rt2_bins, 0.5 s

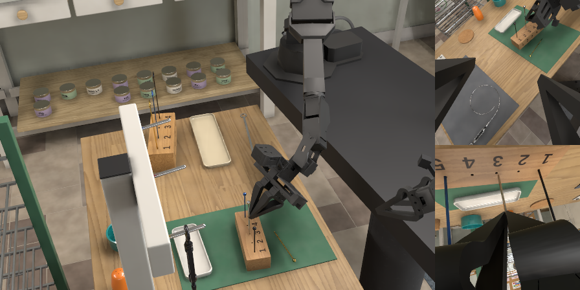R 440 12 99, 76 9 -64, -10 99 1, 1. L 297 260 283, 56 -53 -64, -83 -40 -40, 66. Camera 773 759 932, -26 -74 -62, -93 37 -5

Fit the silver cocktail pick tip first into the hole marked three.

0 127 126 125 126 128 128 255 128 128 128 128 128 128 0
